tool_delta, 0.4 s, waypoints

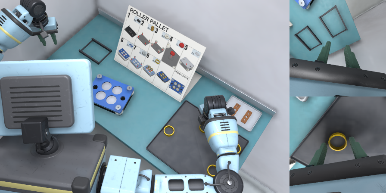R 249 1202 532, -1 100 1, 34 1 -94, 59. L -431 979 839, 0 100 0, -99 0 -16, 36. Base. Camera 1231, -2 87 50, 100 2 0

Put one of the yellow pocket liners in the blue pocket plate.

R500500506500500500500 L500500500
